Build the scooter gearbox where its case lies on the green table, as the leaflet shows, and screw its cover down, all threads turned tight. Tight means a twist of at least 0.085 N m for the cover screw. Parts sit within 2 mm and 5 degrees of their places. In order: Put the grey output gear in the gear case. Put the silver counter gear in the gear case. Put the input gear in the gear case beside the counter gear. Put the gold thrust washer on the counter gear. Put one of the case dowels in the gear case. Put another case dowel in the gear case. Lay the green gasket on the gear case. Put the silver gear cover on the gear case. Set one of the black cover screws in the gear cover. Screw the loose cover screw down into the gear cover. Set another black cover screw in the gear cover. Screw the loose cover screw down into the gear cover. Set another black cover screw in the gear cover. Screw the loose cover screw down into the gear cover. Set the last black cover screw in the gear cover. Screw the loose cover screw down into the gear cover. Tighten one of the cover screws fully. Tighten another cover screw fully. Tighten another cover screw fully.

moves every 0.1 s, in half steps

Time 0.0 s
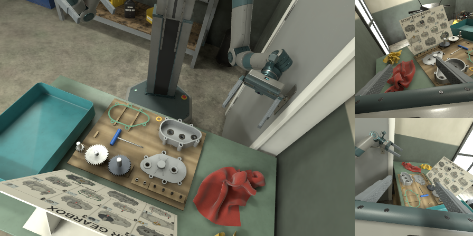C553 R449603422572533439437493422128e405650512 L580634359447538424421511561128e608656480

R500498502 L500498502
L502498502
L504496501497500496500
L512492500496498489500e525492502
L520488498491496481500e544486506
L526482497487496474500e565480509
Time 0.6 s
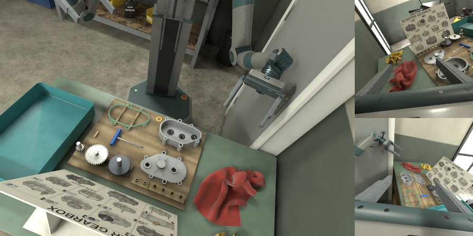C553 R449603422572533439437493422128e404649512 L581634358449539423421516560128e611655480

L530478499484496466500e579472512
L531470501481498461500e594464512
L529466503478498457500e604454516
L524462508473502454500e609446519
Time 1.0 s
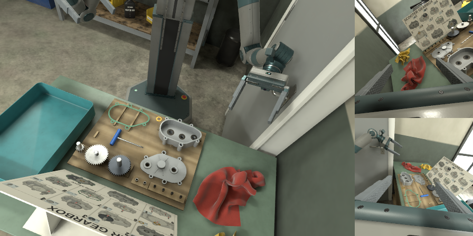C553 R449603422572533439437493422128e404650512 L586631358458541419424533556128e625650482

L515462514471504454500e609440521
L508464521472508456500e607434521
L499466527474512458500e601432520
L493472530477514462500e593432518
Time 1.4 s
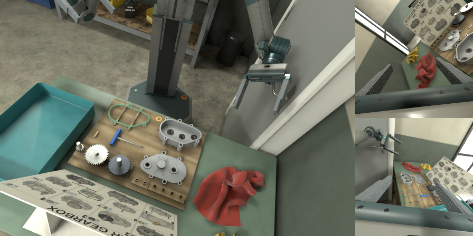C553 R449603422572533439437493422128e404650512 L588624360467538414439562550128e642640485

L489476530480514467500e580436516
L487482529483514473500e566442515
L500498502500500500500
hold
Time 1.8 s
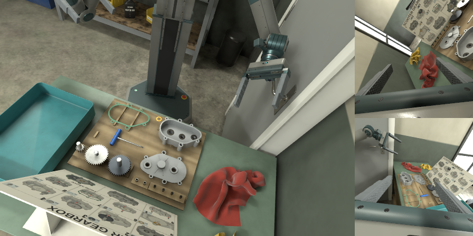C553 R448603422572532439437493422128e404650512 L587623361467536413446568549128e646637486

hold
hold
hold
B502499501
B510496506
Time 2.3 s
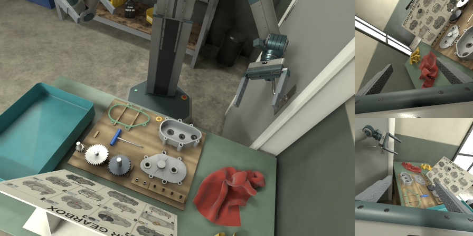C553 R449603422572533439437493422128e404650512 L587623362467536413446568549128e646637486

B524490515
B536486523
B540485525
L494502491500500500500 B532488520
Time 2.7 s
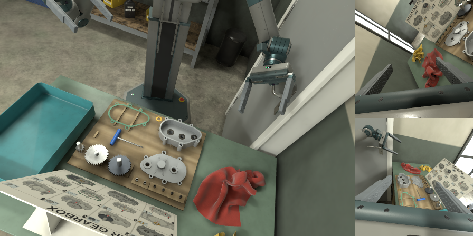C553 R450603406575533443441493419128e401650493 L591623353472537411443568546128e643637481

L500498502 B517493511
hold
hold
hold
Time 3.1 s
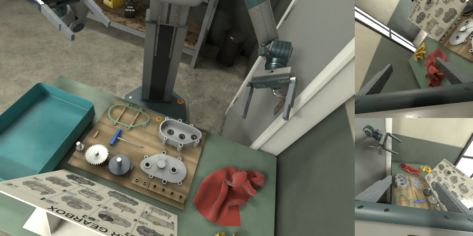C553 R450602401576532444443493418128e399649487 L593622351473536410442568544128e642637480

hold
hold
hold
hold
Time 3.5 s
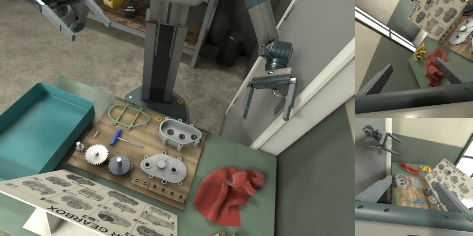C553 R450603399576533444443493418128e399650487 L593623350473536411442568545128e642637479

hold
hold
hold
hold
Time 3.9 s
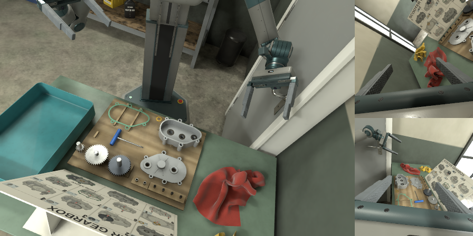C553 R450602400576533444443493418128e399650487 L593623351474536411442568545128e642637479

hold
hold
Le489508498
Le469524497
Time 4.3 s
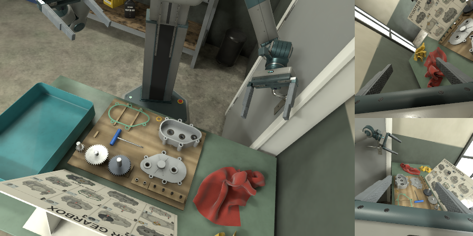C553 R450603400576533444443493418128e399650487 L593623351474536411442568545128e642638479

Le446542495
Le430550492
Le421554490
Le416552487
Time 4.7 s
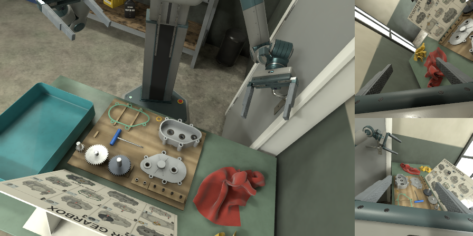C553 R450603400576533444443493418128e399649487 L593623350473536411442568545128e633644479

Le420546486
hold
hold
hold
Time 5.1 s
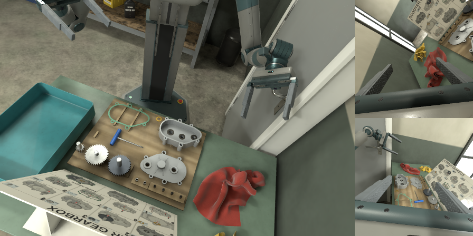C553 R450603400576533444443493418128e399649487 L593623350473536411442568545128e623650477

hold
R506510489502502502460
R513524471507506505460
R523542447512510508460
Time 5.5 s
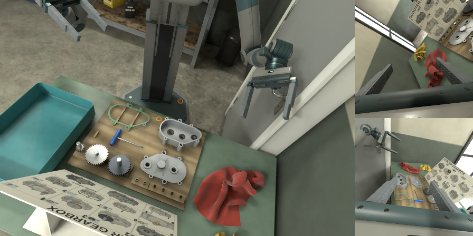C553 R451604399576534444443493418095e400650486 L593623351474536411442568545128e623650477

R530556430516512511460
R537570412519516515460
R541580399522518518478e529506415
R546586392524520520500e540506407
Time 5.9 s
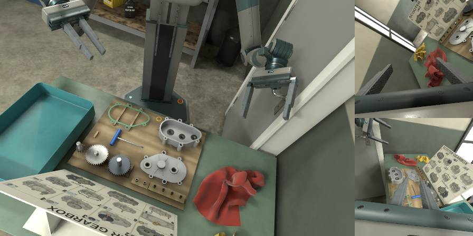C553 R457616383567546442436497423034e402650477 L593623350474536411442568545128e623650477

R545588388526520520500e547506402
R547588388526522520500e553504401
R545588388526522520500e557502402
R545590390524522520500e564498403
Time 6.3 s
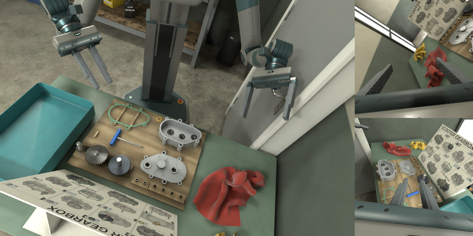C553 R465630365556561443428501430034e410651461 L593623350474536411442568545128e623650477

R545590390524522520500e566494405
R545590390524520520500e570490404
R545588390526522520500e574484403
R545588390526522520500e576480403
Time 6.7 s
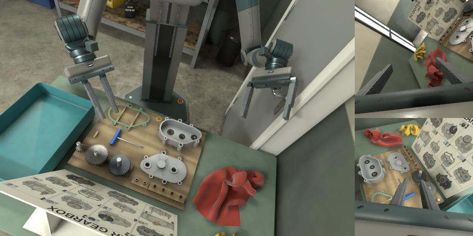C553 R472645347543573447421502439034e421650447 L593623350474536411442568545128e623650477

R546586392524520520500e559468402
R543582399524520520500e539458403
R538574406522518518500e517446405
R530562421517516515500e516448418
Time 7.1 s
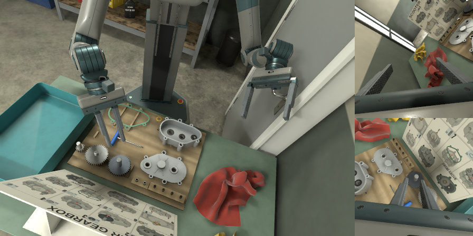C553 R478657333531583453415502447034e428644431 L593623350474536411442568545128e623650477

R523550437512514512500e512454433
R516534456510510508500e508464452
R509520472e500472465
R504510487e496482480
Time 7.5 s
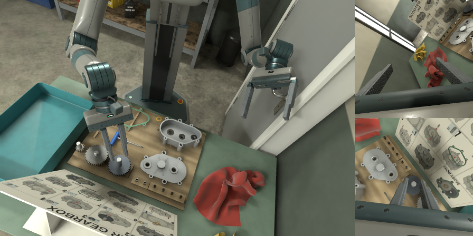C553 R482664324523588458412500452034e430638422 L593623350474536411442568545128e623650477

hold
hold
hold
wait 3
R499496504
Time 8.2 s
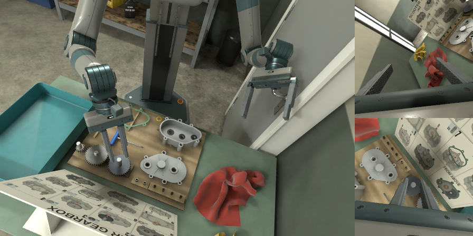C553 R482664323523588458412500452034e429637421 L593623350473536411442568545128e623650477

hold
hold
hold
hold
R498516502
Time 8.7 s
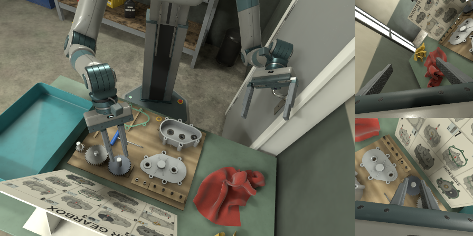C553 R482664323523588458412500452034e429637422 L593623350473536411442568545128e623650477

R498532502
R498548502
R498550502
R500542502
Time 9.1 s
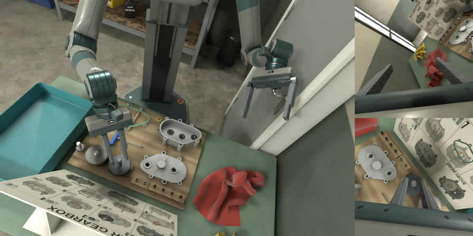C553 R482671323523588458412500452034e429638423 L593623350473536411442568545128e623650477

R500530502
hold
hold
hold
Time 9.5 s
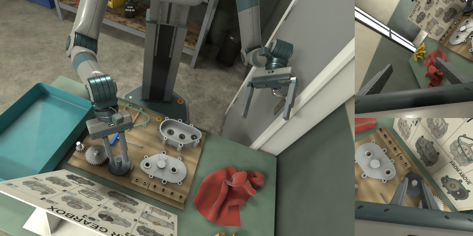C553 R482674323523588458412500452034e429639425 L593623350473536411442568545128e623650477

R498500502
hold
hold
R498498502500500500466
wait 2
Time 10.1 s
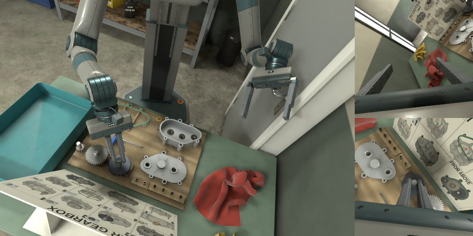C553 R482674323523588458412500452016e429639425 L593623350473536411442568545128e623650477

hold
R500494502
R500490502
R500482502
R500474502
R500458502
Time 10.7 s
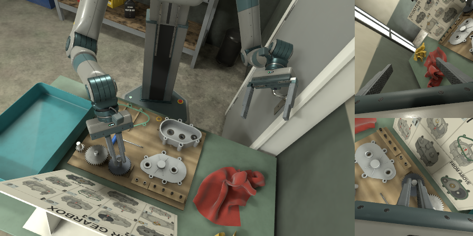C553 R482673323523588458412500452016e429639424 L593623350473536411442568545128e623650477

R501444504
R511432514500498500500e505488483
R528434530500494500500
R554448553500488500500
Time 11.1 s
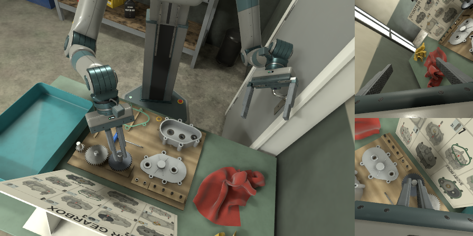C553 R483666324523588458412500452016e429637422 L593623350473536411442568545128e623650478

R579466575500482498500e507508505
R598482592500476498500e502508510
R606492603500474498500e508512513
R608496604500474500500
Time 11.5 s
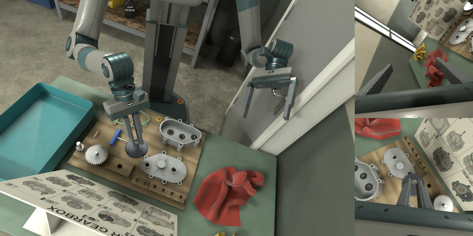C553 R497661337528588461418500442016e430639423 L593623350473536411442568545128e623650477

R609496606500474500500
R608496604500474500500e519508503
R609496606500474498500e520504498
R599502598500476498500e523506502
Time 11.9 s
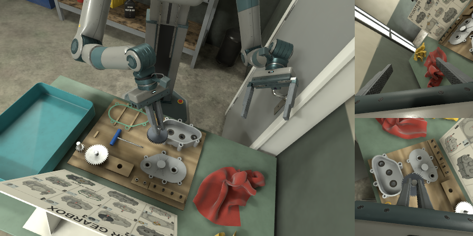C553 R512661352532588464426500433016e434641425 L593623350473536411442568545128e623650477

R584514584500478498500
R560528562
R535542538500490500500
R516542520
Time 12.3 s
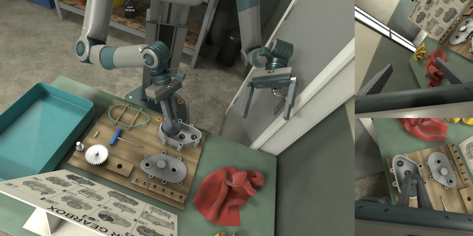C553 R526665365536588468434500425016e437644427 L593623350473536411442568545128e623650477

R503534508
R498520502
hold
hold
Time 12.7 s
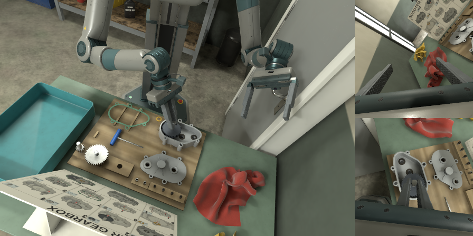C553 R527670365536588469435500424016e437645429 L593623350473536411442568545128e623650477

hold
R498494502500500498500
R496496503
R494498503
R494502503
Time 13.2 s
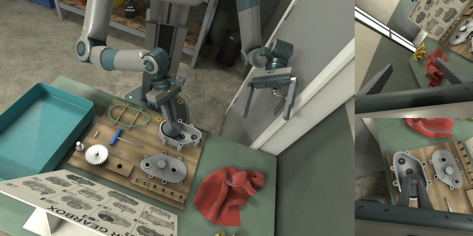C553 R526671365537588469435500424016e437645430 L593623350473536411442568545128e623650477

R496504503
R498506502
R498508502
R498508502
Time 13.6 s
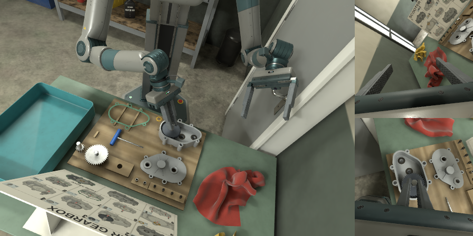C553 R526672365537588469435500424016e436645430 L593623350473536411442568545128e623650477

R498508502
R498508502
R498506502
R498504502
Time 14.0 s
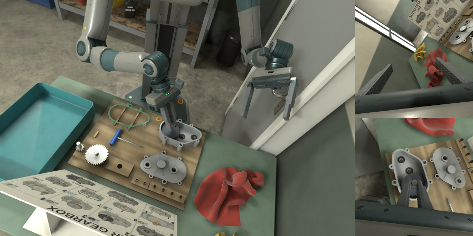C553 R526674365537588469435500424016e436646431 L593623350473536411442568545128e623650477

hold
hold
R498496502
hold
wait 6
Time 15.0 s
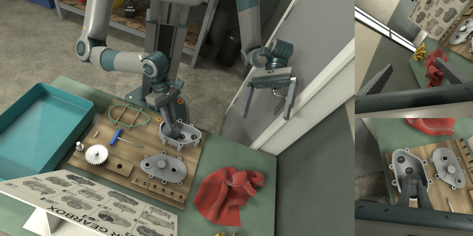C553 R526674365537588469435500424016e436646431 L593623350473536411442568545128e623650477

R498494502500500500516
R498498502
hold
hold
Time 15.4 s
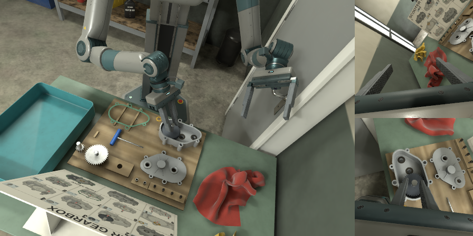C553 R526674365537588469435500424032e436646431 L593623351473536411442568545128e623650477

hold
R498490502
R498474502
R492454499
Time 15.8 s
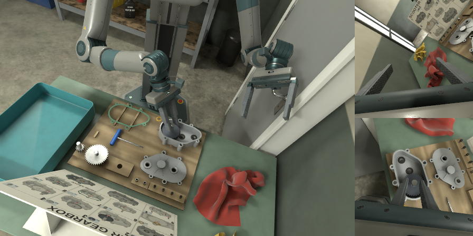C553 R526672366537588469435500424032e436645431 L593623350473536411442568545128e623650477

R480440491500504500500
R455444476500510500500
R423460459500516500500
R394478444502522502500
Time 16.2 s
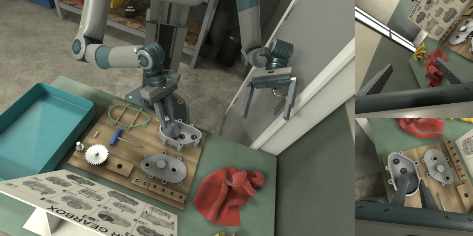C553 R519665361535588467431500428032e434643427 L593623350473536411442568545128e623650477

R378488435502526502500e441484499
R372494432502528502500e442484502
R371498430500528502500
R369500428500528502500
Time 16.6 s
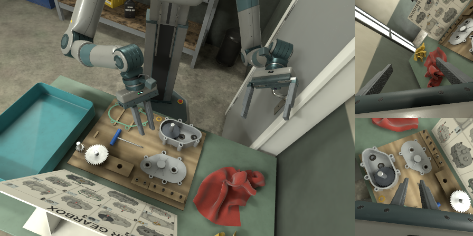C553 R499664350529588463421501439032e424640427 L593623350473536411442568545128e623650477

R369498430500528502500
R367498431500528500500
R367498431500528500500
R374498433500528502500e461478497
